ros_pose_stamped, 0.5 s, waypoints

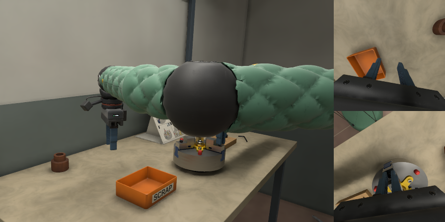R 627 94 126, 0 0 -100, 23 97 0, 11. L 850 450 151, 0 0 -100, 87 -50 0, 46. Base. Camera 208 1048 451, 57 -80 -21, -81 -59 5
right_pose: {position: {x: 0.6274, y: 0.0944, z: 0.1262}, orientation: {x: -0.115, y: -0.993, z: 0.000, w: 0.001}}
right_gripper: {position: 0.0105}
left_pose: {position: {x: 0.8503, y: 0.4503, z: 0.1510}, orientation: {x: -0.866, y: -0.500, z: -0.003, w: 0.000}}
left_gripper: {position: 0.0458}
base: {forward: 0.0000, left: 0.0000, turn_left: 0.000}

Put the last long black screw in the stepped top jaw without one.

right_pose: {position: {x: 0.6300, y: 0.0974, z: 0.1264}, orientation: {x: -0.616, y: -0.787, z: 0.001, w: 0.000}}
right_gripper: {position: 0.0245}
left_pose: {position: {x: 0.8504, y: 0.4506, z: 0.1509}, orientation: {x: -0.866, y: -0.501, z: -0.002, w: 0.001}}
